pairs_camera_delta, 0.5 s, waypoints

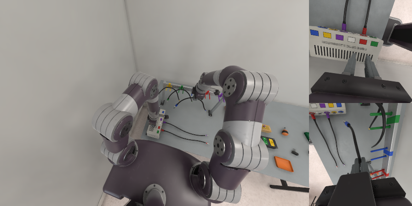R 290 -35 735, 6 40 91, 18 -90 39, 7. L -3 166 821, 0 57 82, -27 79 -55, 28. Base. Camera 1686, 0 -57 -82

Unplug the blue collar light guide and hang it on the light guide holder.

R: position x=+10 y=-29 z=+23 grip=-7 | L: position x=+0 y=+0 z=+0 rotation rx=+0.2 ry=+0.2 rz=-0.1 | base forward=+0 left=+1 turn_left=+0.0
